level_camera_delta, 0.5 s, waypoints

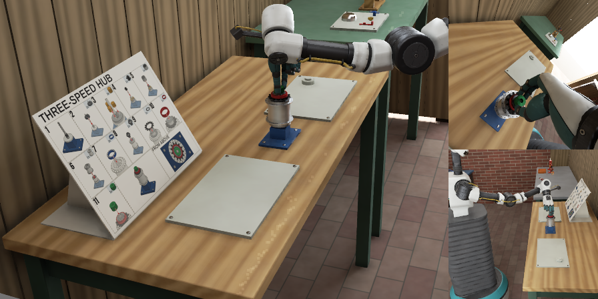R 107 585 1509, 0 100 0, 22 0 98, 21, tips 16 29 125, 24 65 126, 6 64 125, -10 43 56, -22 42 51. Base. Camera 735, -3 45 89, 100 6 0

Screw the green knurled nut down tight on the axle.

R501499500499402500507t499497500i500503500m500504500r500499501l501499500 B500500500
